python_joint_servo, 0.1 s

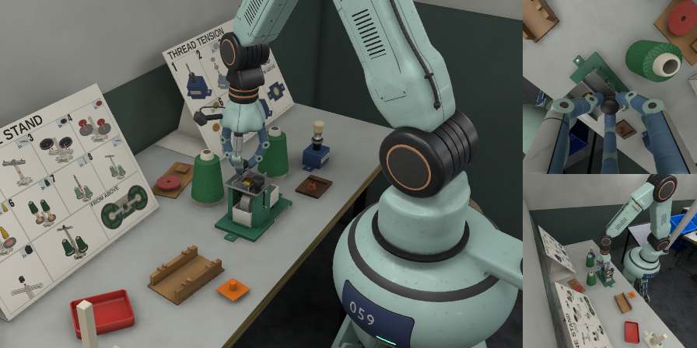R joints 90 24 123 15 34 45, -13 -408 130, 1 0 -100, -84 -54 -1, 21, tips 0 -18 146, 16 9 147, -16 10 146. Torso joints 277. Base. Camera 806 410 808, -63 -58 -52, -69 72 3
arm.servo_j([1.566, 0.413, 2.143, 0.261, 0.601, 0.786])
arm.gripper.move(0.021)
arm.move_thumb(0.000, -0.018, 0.146)
arm.move_index(0.016, 0.009, 0.147)
arm.move_middle(-0.016, 0.010, 0.146)
torso.move(0.277)
base.move(0.000, 0.000, 0.000)

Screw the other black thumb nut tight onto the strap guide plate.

arm.servo_j([1.566, 0.414, 2.147, 0.264, 0.591, 1.299])
arm.gripper.move(0.006)
arm.move_thumb(0.000, -0.009, 0.142)
arm.move_index(0.003, 0.002, 0.141)
arm.move_middle(-0.005, 0.003, 0.141)
